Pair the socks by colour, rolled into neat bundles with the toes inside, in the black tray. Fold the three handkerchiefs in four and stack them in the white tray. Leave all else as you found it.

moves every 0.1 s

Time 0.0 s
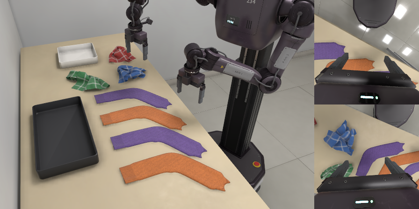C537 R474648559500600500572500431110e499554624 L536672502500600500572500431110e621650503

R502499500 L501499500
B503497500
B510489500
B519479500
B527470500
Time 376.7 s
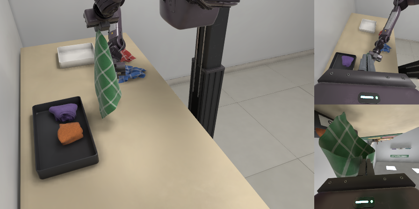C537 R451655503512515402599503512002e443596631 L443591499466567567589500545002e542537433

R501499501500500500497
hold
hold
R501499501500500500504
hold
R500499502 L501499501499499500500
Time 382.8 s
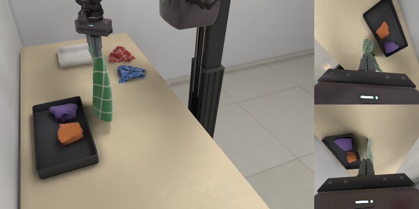C537 R425627533511591460594503533002e435541632 L446607474499600497403500524002e515518450

R496493505506499501500 L502511498505484499500
R496494505507499501500 L502511498506484500500
R496494504507499502500 L502511498506483500500
R496494503506499502500 L501512498505483501500
R496494503506499502500 L501512499505484501500
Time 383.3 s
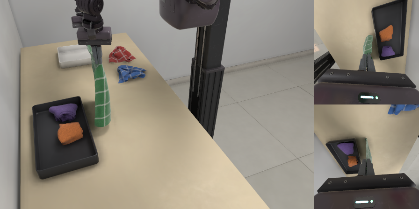C537 R422624535509595472594502535002e435536626 L446613472498600507400499492002e516525445

R496494504507499502500 L501512499506484501500
R496493505507499501500e501488483 L501513498506484501500
R496493504507499501500 L501514499505484501500
R496494503506498502500 L501512499505485501500
R498496502 L501507500503490501500
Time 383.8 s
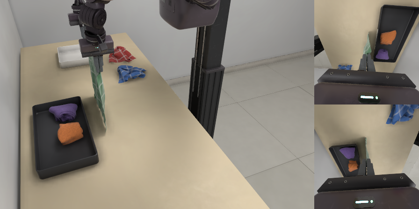C537 R420621537506598484593500538002e435531618 L446621471494598516407500463002e520533440

R500498501501500500500
R501499502
hold
hold
hold
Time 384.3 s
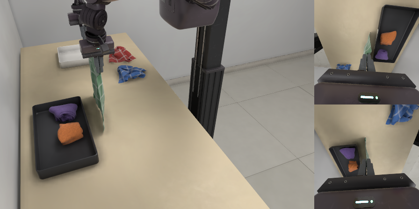C537 R420621537507598484593500537002e435530618 L446621471493598516407500462002e521533439

hold
L501499501
hold
hold
hold
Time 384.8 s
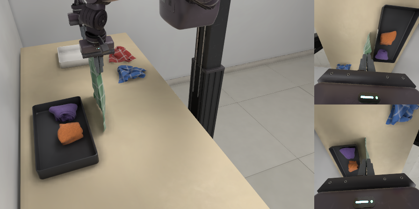C537 R420621537507598484593500537002e435530618 L446621471493598516407500462002e521533439

hold
hold
hold
hold
hold
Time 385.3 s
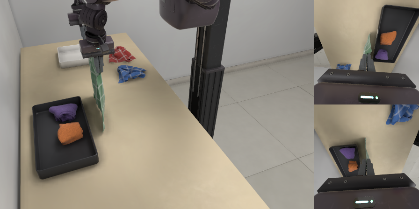C537 R420621537507598484593500537002e435530618 L446621471493598516407500462002e521533439

R508503504 L509502504
R516507507 L516506507
R520509509 L519508508499500499500
R520509509501500501500 L519509509
R518511508 L518511508
